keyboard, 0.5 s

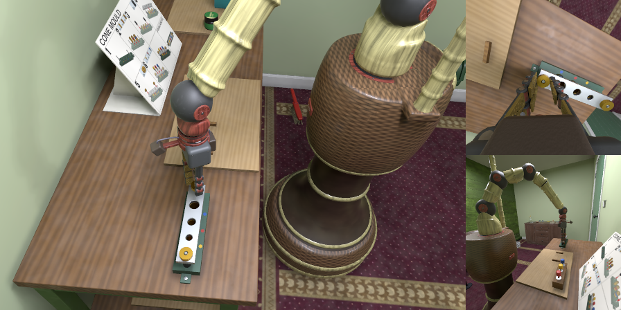R -58 744 519, 0 100 0, 37 0 -93, 28. Base. Camera 835, 4 77 64, 100 -5 0

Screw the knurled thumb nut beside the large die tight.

> d1 e38 x28
